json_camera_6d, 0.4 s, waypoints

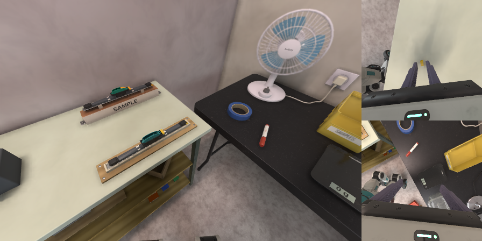R 471 -60 251, 0 69 72, 100 -4 4, 128. L -669 317 239, 0 69 72, -90 -31 30, 29. Base. Camera 439, 0 -69 -72
{"right": {"position": [0.471, -0.060, 0.251], "rotation": [-0.054, -0.720, 0.692, 0.999, -0.039, 0.038], "gripper": 0.128}, "left": {"position": [-0.669, 0.317, 0.239], "rotation": [-0.436, 0.650, -0.622, -0.900, -0.313, 0.303], "gripper": 0.029}, "base": [0.000, 0.000, 0.000]}

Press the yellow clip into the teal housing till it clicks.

{"right": {"position": [0.470, -0.060, 0.251], "rotation": [-0.054, -0.720, 0.692, 0.999, -0.040, 0.037], "gripper": 0.128}, "left": {"position": [-0.669, 0.318, 0.243], "rotation": [-0.437, 0.649, -0.623, -0.900, -0.316, 0.302], "gripper": 0.029}, "base": [0.000, 0.000, 0.000]}
